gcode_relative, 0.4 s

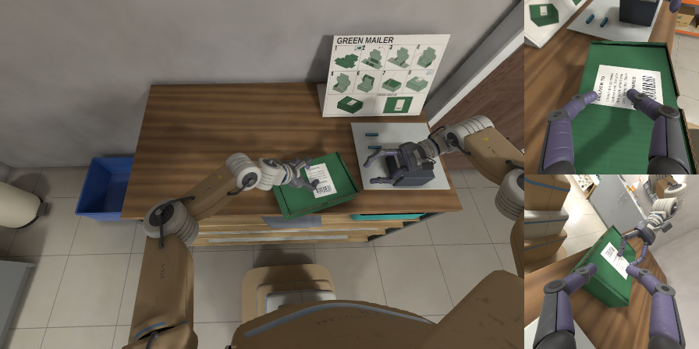R 461 -217 155, -21 89 -40, 61 44 66, 43, tips 0 -30 146, 0 30 147. L 494 -44 94, 27 -70 -66, -93 -36 0, 43, tips 0 31 146, 0 -29 146. Base. Camera 168 145 810, 42 -3 -91, -6 -100 0

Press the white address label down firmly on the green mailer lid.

T1 G91 G1 X7.9 Y-19.4 Z5.9 A1.4 B-5.2 C0.0 S43.3
T2 G91 G1 X1.1 Y-11.1 Z17.3 A-0.1 B0.0 C0.1 S44.4
